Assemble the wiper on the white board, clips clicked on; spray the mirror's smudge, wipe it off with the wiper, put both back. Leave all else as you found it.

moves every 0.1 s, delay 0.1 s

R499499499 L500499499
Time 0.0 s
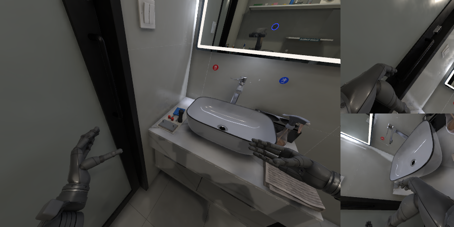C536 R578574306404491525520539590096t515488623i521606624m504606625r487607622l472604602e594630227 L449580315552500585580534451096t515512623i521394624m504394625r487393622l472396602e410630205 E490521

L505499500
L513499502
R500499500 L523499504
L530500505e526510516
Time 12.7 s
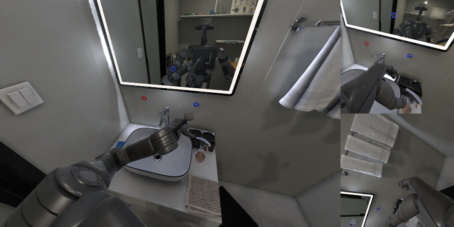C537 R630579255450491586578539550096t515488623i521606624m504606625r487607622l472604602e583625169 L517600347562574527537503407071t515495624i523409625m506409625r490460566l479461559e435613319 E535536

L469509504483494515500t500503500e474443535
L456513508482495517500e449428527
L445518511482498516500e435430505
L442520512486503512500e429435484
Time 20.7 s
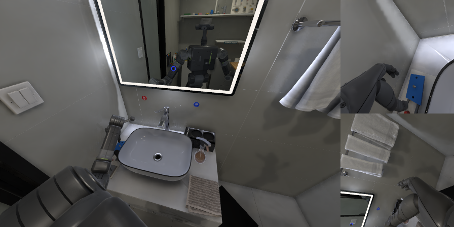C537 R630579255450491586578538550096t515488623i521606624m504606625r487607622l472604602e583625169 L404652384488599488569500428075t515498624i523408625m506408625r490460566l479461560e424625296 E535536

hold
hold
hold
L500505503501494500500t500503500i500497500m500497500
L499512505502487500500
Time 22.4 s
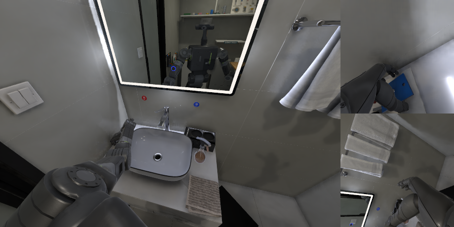C537 R630579255450491586578538550096t515488623i521606624m504606625r487607622l472604602e583625169 L402681392497600491600503498079t515501624i523407625m506407625r490460566l479461560e443615320 E535536

Lt501494500i500506500m500505500
Lt501494500i500506500m500505500
Lt501493500i500506500m500505500
Lt501493500i500505500m500505500
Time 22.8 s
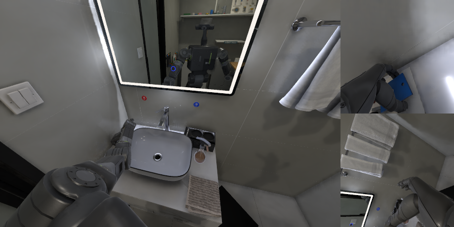C537 R630579255450491586578538550096t515488623i521606624m504606625r487607622l472604602e583625169 L402681392497600492600502498069t514498624i523415625m506413625r490460566l479461560e443615320 E535536

Lt501493501i500505500m501505500
Lt501497501i501500500m501505500
Lt501493501i500502500m500501500
Lt501484500i500505500m500504499r500499498l500499498
L500499500t502476499i499509499m499508498r500500497l501500497
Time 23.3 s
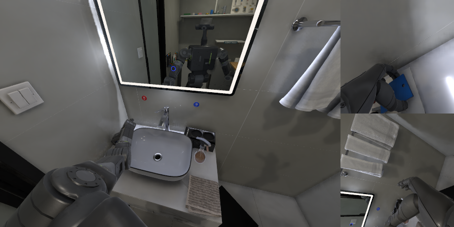C537 R630579255450491586578538550096t515488623i521606624m504606625r487607622l472604602e583625169 L402681392498600492600502498065t514497624i524418625m506417625r490460566l479461559e443615320 E535536

L500491499t502475498i499510499m500509498r500500497l501500497
L500481499498502500500i499511499m500510498r500500497l501499497
L503474496493507498500r500500497l501500498
L504470493486512496500r500500497l500500498
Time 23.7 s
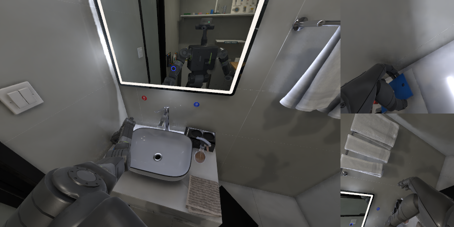C537 R630579255450491586578538550096t515488623i521606624m504606625r487607622l472604602e583625169 L402676392498599489600502495063t515495624i524417625m507417625r490460562l479460556e443616318 E535536

L505471490478518493500r500500497l500500498
L507473489472521489500
L508475488469522486500r500499497l500499498
L508477488469521484500
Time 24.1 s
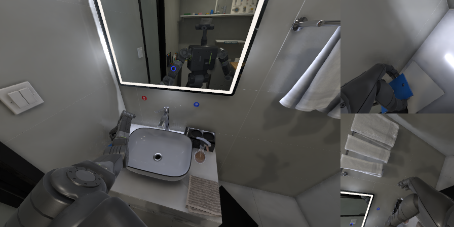C537 R630579255450491586578538550096t515488623i521606624m504606625r487607622l472604602e583625169 L405663385503588452593479469063t515495624i524417625m507417625r490460559l479460553e440611323 E535536

L508478486470520482500
L508479484472519480500r499499499l500499499
L507482483479519478500
L505485482488518478500
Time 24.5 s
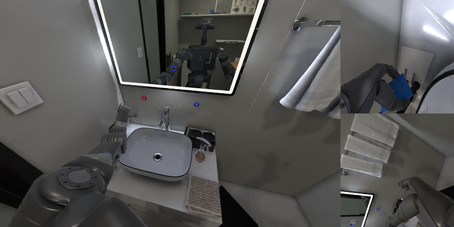C537 R630579255450491586578538550096t515488623i521606624m504606625r487607622l472604602e583625169 L408654378506561421570441460063t515495624i524417625m507417625r490459557l478459552e437600330 E535536

L504490482499516481500r500498499
L502493482508514483500
L501496483515514486500
L500499484521513488500
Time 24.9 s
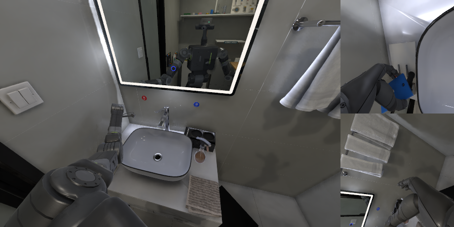C537 R630579255450491586578538550096t515488623i521606624m504606625r487607622l472604602e584625169 L409651371504566425543431441063t515495624i524417625m507417625r490457556l478458551e434613319 E535536

L499501483525513489500
L498502482530515491500
L498504481533517492500
L499505479534519494500
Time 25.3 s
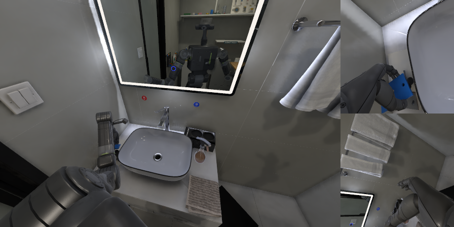C537 R630579255450491586578538550096t515488623i521606624m504606625r487607622l472604602e584625169 L408654365502591459517459410063t515495624i524417625m507417625r490457556l478458551e435629297 E535536

L499505479532521496500
L499504479526522497500
L500502482519521498500
L501500488511516499500
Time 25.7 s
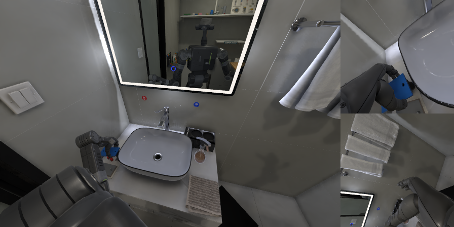C537 R630579255450491586578538550096t515488623i521606624m504606625r487607622l472604602e583625169 L407656357500600497486497401063t515495624i524417625m507417625r490457556l478458551e438636275 E535536

L502499494504510500500
L502499498500505500500
L501500500
hold
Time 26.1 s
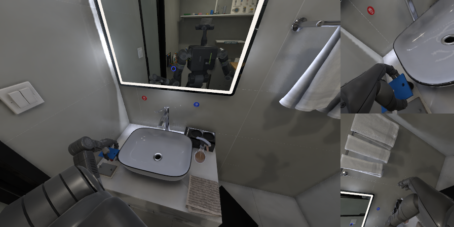C537 R630579255450491586578538550096t515488623i521606624m504606625r487607622l472604602e584625169 L408656355500600500477500403063t515495624i524417625m507417625r490457556l478458551e436636272 E535536

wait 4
L500500501
hold
hold
hold
L496502490501500500500
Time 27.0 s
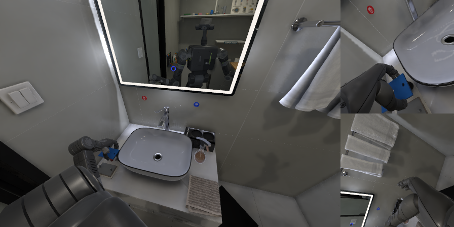C537 R630579255450491586578538550096t515488623i521606624m504606625r487607622l472604602e584625169 L408656356500600500477500403063t515495624i524417625m507417625r490457556l478458551e436636273 E535536

L492505480503500500500
L490511477
L489517478501500501500
L490526482500499502500
